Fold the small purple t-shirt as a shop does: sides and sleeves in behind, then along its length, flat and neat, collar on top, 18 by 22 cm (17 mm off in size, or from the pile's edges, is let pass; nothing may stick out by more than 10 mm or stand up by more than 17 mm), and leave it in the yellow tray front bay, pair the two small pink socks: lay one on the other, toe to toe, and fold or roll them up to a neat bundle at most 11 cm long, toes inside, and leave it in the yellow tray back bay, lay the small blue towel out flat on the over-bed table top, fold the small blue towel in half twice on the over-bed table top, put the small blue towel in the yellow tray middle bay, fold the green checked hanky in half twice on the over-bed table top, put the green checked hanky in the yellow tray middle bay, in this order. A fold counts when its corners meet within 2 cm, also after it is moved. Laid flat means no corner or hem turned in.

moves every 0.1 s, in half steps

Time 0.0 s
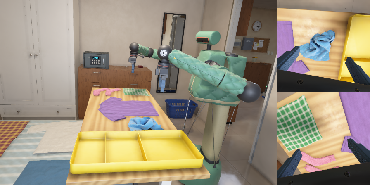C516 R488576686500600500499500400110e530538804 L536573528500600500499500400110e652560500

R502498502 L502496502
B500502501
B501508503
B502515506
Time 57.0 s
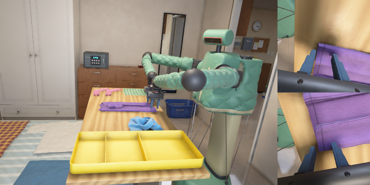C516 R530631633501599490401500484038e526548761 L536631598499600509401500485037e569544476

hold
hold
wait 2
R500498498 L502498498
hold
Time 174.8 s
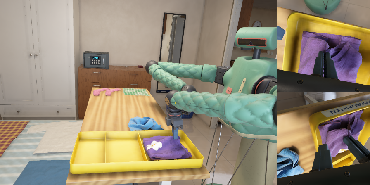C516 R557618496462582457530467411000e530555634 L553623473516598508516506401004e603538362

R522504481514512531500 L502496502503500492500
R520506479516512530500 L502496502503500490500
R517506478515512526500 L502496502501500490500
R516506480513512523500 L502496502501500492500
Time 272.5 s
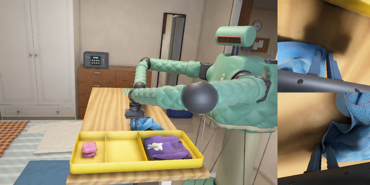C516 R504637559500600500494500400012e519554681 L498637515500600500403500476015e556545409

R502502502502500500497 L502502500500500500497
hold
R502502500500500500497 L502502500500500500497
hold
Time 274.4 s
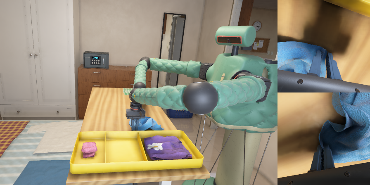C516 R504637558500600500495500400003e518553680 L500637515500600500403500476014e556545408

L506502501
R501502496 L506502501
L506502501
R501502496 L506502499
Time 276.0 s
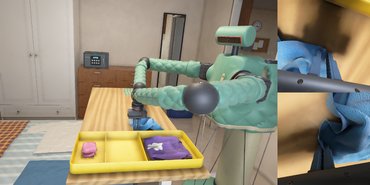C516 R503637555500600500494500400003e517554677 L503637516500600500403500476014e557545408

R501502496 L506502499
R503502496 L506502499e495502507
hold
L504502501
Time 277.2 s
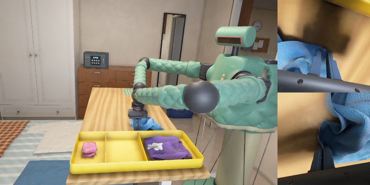C516 R503637554500600500494500400003e516554677 L503637516500600500403500476013e557545408

hold
L502500500
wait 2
R504498500 L504496500
R502494502500498500500 L504492500
R502486502500496500500 L502486500
R502478504500494500500 L504478500500502500497
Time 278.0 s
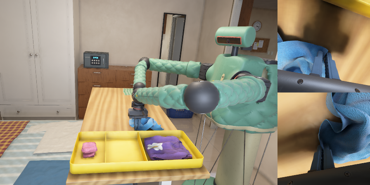C516 R503636555500600500496500400003e516553677 L503636516500600500403500476008e557544408

R503470506500492500500 L504468501
R501464508500490500500 L504464501
R499462510500490500500 L506464499500500500497
R499462508500490500500e502484504 L504464500500502500500
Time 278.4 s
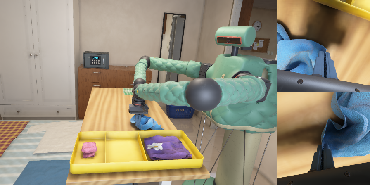C516 R503629556500600500503500400002e518550679 L504629516500600500403500477003e558541407

R501468506500492500500e500482498 L504468500
R500474504502494500500e500490498 L502474500500500500505
R500484504500496500500e500500500 L502484500
R502492502500496500500 L502490500
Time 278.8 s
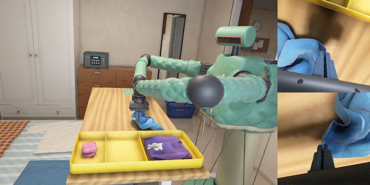C516 R503624558500600500508500400002e518547681 L504624516500600500403500477003e559539406

R500488500
hold
hold
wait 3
R502492502500498500500 L504492500
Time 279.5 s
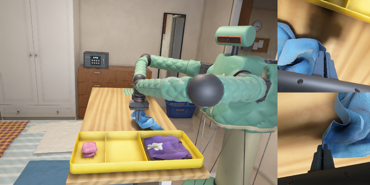C516 R503623558500600500509500400002e518546681 L504623516500600500403500477003e559538406

R502484504500496500500 L506482499500502500500
R503470508500490500500 L506468501
R503456512500486500500 L508456503500502500500e500484502
R502440518500480500500 L513440506e502476502
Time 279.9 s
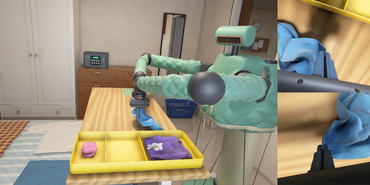C516 R503617559500600500515500401002e520544683 L505617516500600500402500479003e560535406

R503428522500476500500 L515428506500502500500e504472501
R503422522500474500500 L515422506500504500500e504468503
R502424520500476500500 L515422506500504500500e506468501
R503422522502478500500 L515422508500504498500e503470506
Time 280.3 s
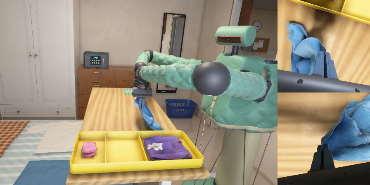C516 R503602564500600500533500406002e524537688 L508601517500600500402500481003e563526405

R505424522502478500500 L515424508e503472506
R507424523500478500500 L515422508500502500500e503470508
R509424523500478500500 L517424510500504500500e503472508
R511424523500480500500 L517424510e503472508
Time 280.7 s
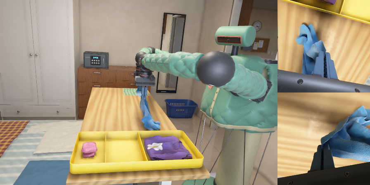C516 R504585569500600500549500413003e528530693 L511585519500600500401500483003e565518406

R511424521500480500500 L517424508500502500500e503472508
R510422519500482500500 L517422506e503474508
R512422519502484500500 L517422504e505472507
R512424517502486500500 L516424502e507470507
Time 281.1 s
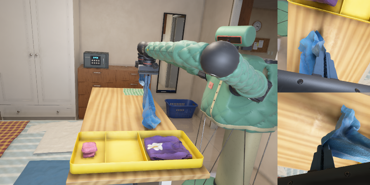C516 R506569573500600499560499420003e532524696 L514569522500600501401500484003e567511407

R512422517502486500500 L516424500e507470507
R512422517504488501500 L518424498e507472507
R512424517504490501500 L516424496e507474507
R512436513504492500500 L514436496e505478507
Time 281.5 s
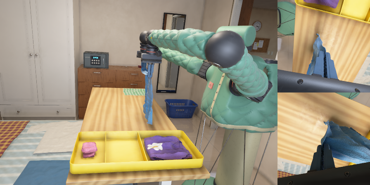C516 R509552576500600498567499426004e535518698 L517552523500600501401500484003e570503408

R509450511504494500500 L511450495e503484508
R505464509 L509466493e500492504
R503478508 L505478491e499496504
R503492506504498501505
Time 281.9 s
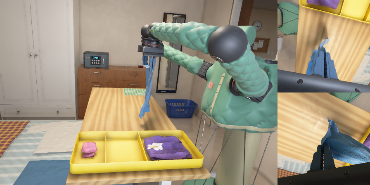C516 R510544577500600498569499428004e536515698 L519545523500600501401500484003e571500409

R500498504 L503496490
R500500504504500500500
hold
hold
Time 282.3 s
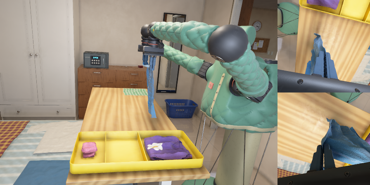C516 R510544577500600498569499428004e536515698 L519544523500600501401500484003e571499409

hold
hold
hold
hold
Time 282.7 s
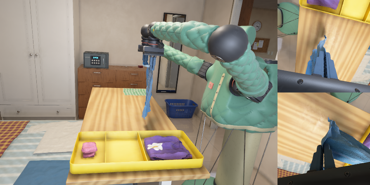C516 R510544577500600498569499428004e536515698 L519544523500600501401500484003e571499409

hold
hold
hold
hold
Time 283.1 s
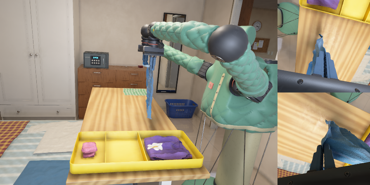C516 R510544577500600498569499428004e536515698 L519544523500600501401500484003e571499409

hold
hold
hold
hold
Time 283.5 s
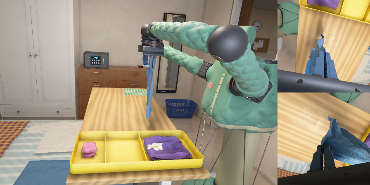C516 R510544577500600498569499428004e536515698 L519544523500600501401500484003e571499409

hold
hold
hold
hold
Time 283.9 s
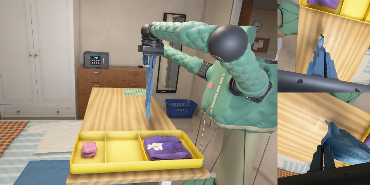C516 R510544577500600498569499428004e536515698 L519544523500600501401500484003e571499409

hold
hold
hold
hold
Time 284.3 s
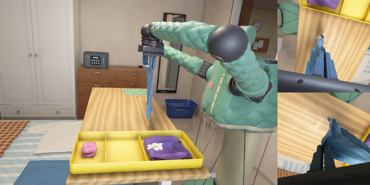C516 R510544577500600498569499428004e536515698 L519544523500600501401500484003e571499409

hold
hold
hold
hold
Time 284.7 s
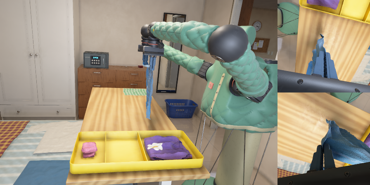C516 R510544577500600498569499428004e536515698 L519544523500600501401500484003e571499409

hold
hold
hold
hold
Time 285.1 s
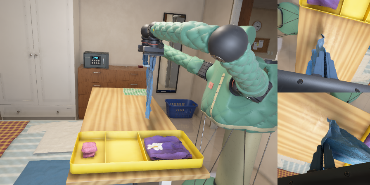C516 R510544577500600498569499428004e536515698 L519544523500600501401500484003e571499409

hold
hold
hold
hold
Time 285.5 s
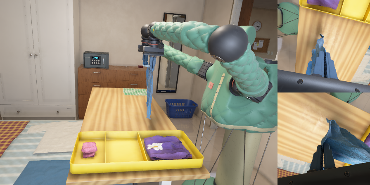C516 R510544577500600498569499428004e536515698 L519544523500600501401500484003e571499409

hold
R507500505 L507500493
R515500506 L516502496
R529502506 L531504502
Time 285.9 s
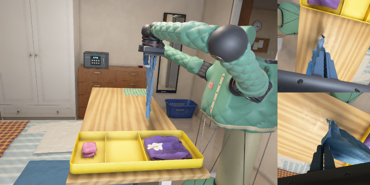C516 R512544577500600499569499428004e537515698 L520544524500600501401500484003e572499409

R543508507 L543506507
R558516509e507502511 L558516509
R566526510502500500505 L565526508
R556538509 L555540505e499512494
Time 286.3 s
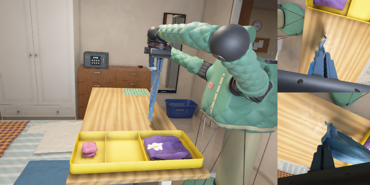C516 R523548579500600499569499428003e539515701 L531548527500600500401500484003e573499408

R535552506 L534552500500500498500e491524495
R498558500500502496500 L495560495501500494500e480536499
R465560494499502492500 L462560489501500490500
R448558490499500490500 L446558487501500490500
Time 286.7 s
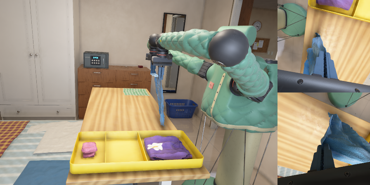C516 R524559579503600498569497428003e538521703 L531559527504600501401504484003e570504407

R446556491499500492500 L444556487499500492500
R446552491499500494505e478534485 L446552487499500492500
R447550493497500494500e480530484 L446548487501500492500e471538514
R444548491497500494500 L444548487501500494500
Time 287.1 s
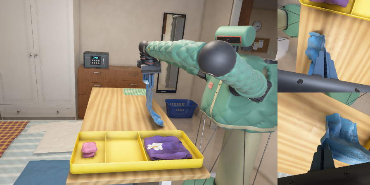C516 R511571577509599496569491428003e535528701 L519571525511599502402511485003e565512409

R442548491499502494500 L442548485501500494500
R440550491499502494500 L440550485499500492500
R440552489497500494500 L438550486499500492500
R440552489497500494500e474530473 L440550485501500492500e469538522
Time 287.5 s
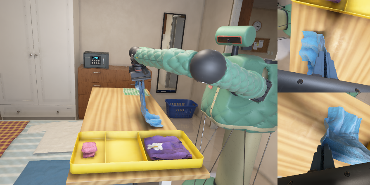C516 R498581575514599493568485428003e531535698 L506581523517599503403517485003e559520412

R444550491499502494500e474526471 L444550485501500494500e470536522
R446550491499502494500e474530469 L446550485499500494500e469538524
R446552491499500494500e474534467 L444552487499500494500e467540526
R444552491499500494500e474532467 L442552487499498494500
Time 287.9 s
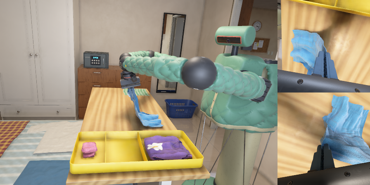C516 R486592573520598491567480428003e527540693 L493592521522597504404523485003e554526415

R443554493499502494500 L442554485499498494500
R444552491500502496500 L444552485501500494500
R444552491498502496500 L444554487501500494500
R444552491497500494500 L444552485499500494500e465540541
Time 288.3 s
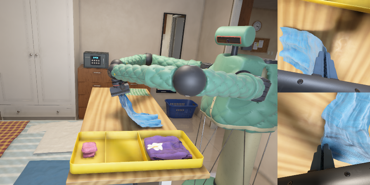C516 R473603571524596489565476428003e522546687 L480603519528596505405528485003e548534421

R446552491499500494500 L446550487499500494500e465540543
R444550491499502494500 L446550487501500494500e465542545
R444550491499502494500 L444552485501500492500
R442552491499502494500 L442552485499500492500
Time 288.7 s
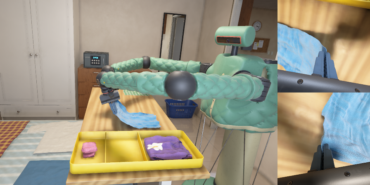C516 R461614569529595487563470428003e518552680 L468614517533594506407534485003e542541428

R444552491499502494500 L444552487499500492500
R445550493499502494500e472532439 L446552487501500494500
R449548492499502494500 L448550486501500494500e464550565
R459536491498502496505e477534444 L458540489499500494500e467538561
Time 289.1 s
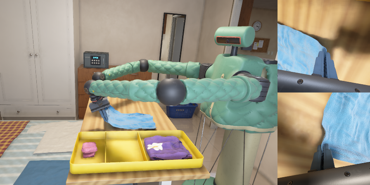C516 R449625567535593485561466428003e513557670 L455625515539592507409540486003e536550438

R469530494500500498500e486564453 L470528490500500496500
R477530493500500498500e490604453 L477528493500500496500
R475524491500500496500e499634446 L475522491500500496500
R479520493e506654435 L477522493
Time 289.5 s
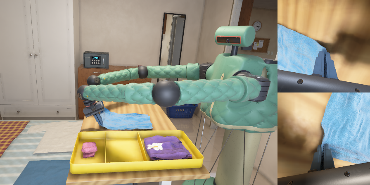C516 R442630565537592483560463429003e513575664 L449631513543590507411543486003e533554446

R488516500502502498500e512640436 L479514493500500498500
Re508588451 L483512494
R502502502 L487508496500500498500
hold
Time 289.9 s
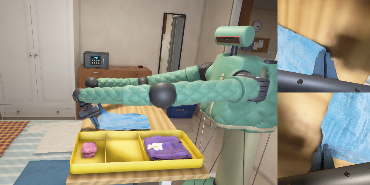C516 R440633566538591483559462428003e515594658 L444634513544589507412545486003e531557451

L502498498
hold
hold
R502504500505510505500 L500500496499500504500
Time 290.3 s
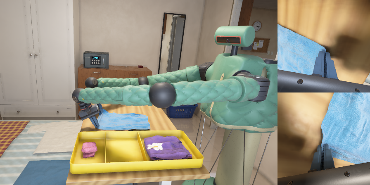C516 R440633566538591483559463428003e515594658 L444635513545589507412545486003e531557451

R500508500510522513500 L500500496497502510500
R500510502514526514500 L502500498498502512500
R500508500514524514500 L502500498499500510500
R500506500509516509500 L501500496499500506500
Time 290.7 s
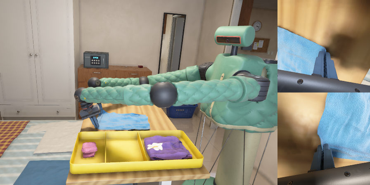C516 R439634566526595485549474417003e516594662 L443635513538592506409538486003e532556448

hold
hold
hold
hold
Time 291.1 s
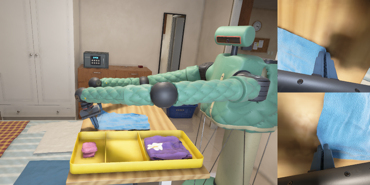C516 R439635566525596485547475415003e516594662 L443636513537593506408538486003e532556448

R502498502503502506519 L502496498499500504519
R502498502505504509500 L500494496499500508500
R500498504505506511500 L500492496498500514500
R496496502506506513500 L498494496496500519500
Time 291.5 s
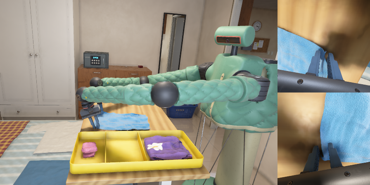C516 R439635567519597487545480413022e517594664 L443635512532595505406532486022e533554446

R491494509506506515500 L489496495497500521500
R486496516508504515500 L481498492497500523500e497498506
R479498523508506513500 L473498493497500523500e495502511
R475498525508508513500 L469496492497500523500e494506513
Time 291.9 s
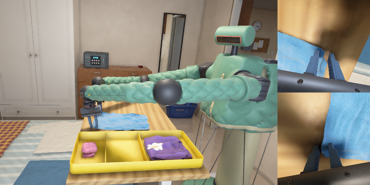C516 R435635570509599492543489411022e518592667 L438635511516599502402516485022e534551443

R475494527508508513500 L468494490499500520500e492506515
R477484523507508511500 L472484489498500518500
R486462516509512507500 L486464488498496516500
R499438508509518505500 L502440488498490512500
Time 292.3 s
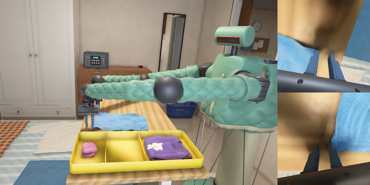C516 R430632575501600497537497407022e517588668 L432632510502600500401502484022e535548440

R524420501506522501500 L529422486499482506500e512468480
R540416499502524500500 L545418490500478502500e513462478
R532444498500516500500 L535444492500484500500
L514480498
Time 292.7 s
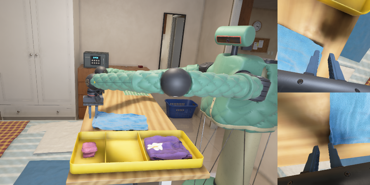C516 R436617576499600500523500403022e517583671 L439617507499600500404499471022e540538433

R500500498
hold
L504498498
hold
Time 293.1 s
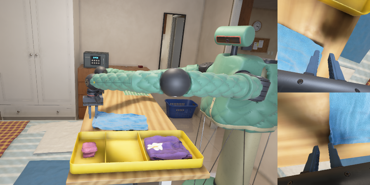C516 R435618576500600500523500403022e517583671 L438618508500600499404500471022e540538433

R506492497
R506492497
hold
hold
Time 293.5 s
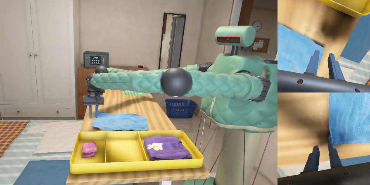C516 R436617575500600500523500403022e517583671 L439618507500600500404500471022e540538433

hold
hold
R510492499500502500500 L510492497500498500500
R518486500500504500500 L520486496500496500500
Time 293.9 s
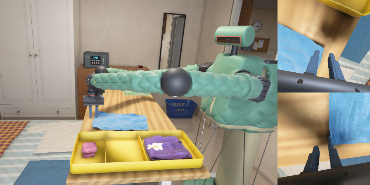C516 R436617575500600500522500403022e517583671 L439618507500600499404500470022e540538433

R532478502500504500500 L533478492500490500500
R545470504500506500500e504486516 L547470488500486500500
R562462508500510500500e508472529 L567462486500480500500
R576458509502512500500e510478529 L581458484502474500500
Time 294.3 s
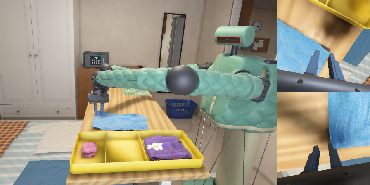C516 R445611577500600500517500402022e519579678 L449612505500600499408500461022e545534425

R584458508502512500500e512474533 L589456485502470500500
R586462507500512498500e512464535 L591462487500470500500
R588470507500512498500e516476534 L589470489500468500500e534480464
R590478509500512498500 L590478493500466498500e532484466
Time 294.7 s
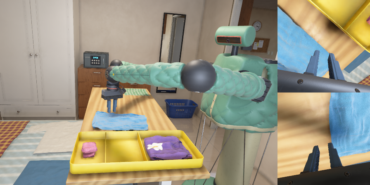C516 R464604579499600500508500400022e524572687 L468604503499600500419499441022e556527413

R592482507500512498500 L588480495500466498500e530490468
R589484503500512500500 L584484496500468498500e529490472
R591486501500510500500 L582486498502468498500e527492474
R593488498500510498500 L583488500502466500500e527496474
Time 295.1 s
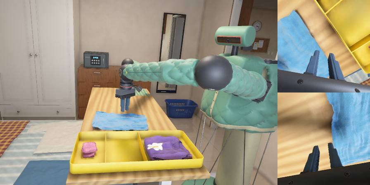C516 R483601580499600500500500400022e528572694 L486601502500600500437500423022e564523405

R593490498500512498500e511474521 L579490500500466500500e523498477
R592492496500512498500e508468519 L577492500500468498500e522498479
R578490498500508500500 L563494502500472498500e515496488
R562496496500506498500 L549496502500478500500e509498493
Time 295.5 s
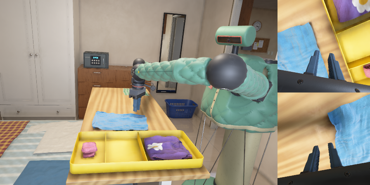C516 R502599579499600500492500400022e531567700 L502600502500600500457500410022e571520399

R538496497500506498500 L531496504500486500500
R524498497 L518498502500492498500
L510500501
hold
